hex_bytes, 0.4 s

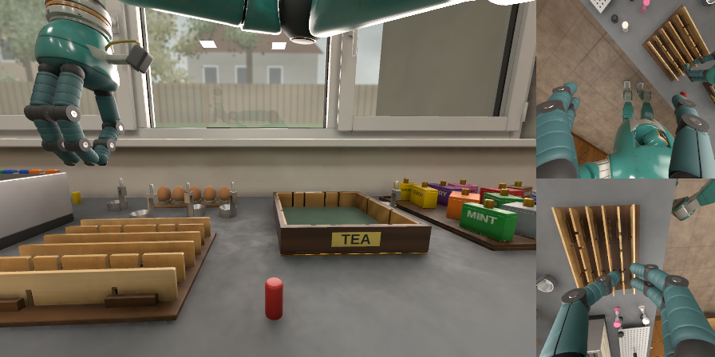R -230 9 260, 0 100 -9, 5 -9 -99, 13, tips 0 -16 146, 12 14 146, -12 14 146. L -378 -212 71, 0 100 0, 69 0 72, 126, tips 0 75 145, 12 -74 147, -12 -74 147. Base. Head -46 9. Camera 203, 0 16 99, 100 0 0

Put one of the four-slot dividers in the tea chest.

7D07A1A1A800800800E56800800800800800800800800800800800800800800800000800800800800800800800800800803802801800800
